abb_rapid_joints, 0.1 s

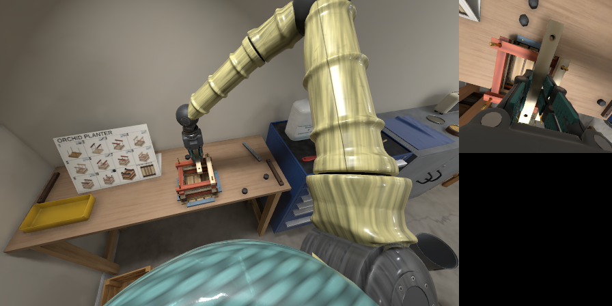R joints 128 26 33 113 114 47 -108, 674 -143 197, 0 -1 -100, -20 -98 1, 21. Torso joints 793. Base. Head -27 46. Camera 122 -37 782, 62 -32 -72, -45 -89 0
MoveAbsJ [127.8,26.3,33.3,113.4,113.8,47.1,-107.9], vmax, fine, tool0;
g_MoveTo 21.2;
Set_torso [792.9];
Set_base [0.0,0.0,0.0];
Set_head [-27.0,46.0];

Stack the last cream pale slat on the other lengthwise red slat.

MoveAbsJ [127.4,22.0,35.5,114.1,115.2,45.7,-102.9], vmax, fine, tool0;
g_MoveTo 0.3;
Set_torso [791.7];
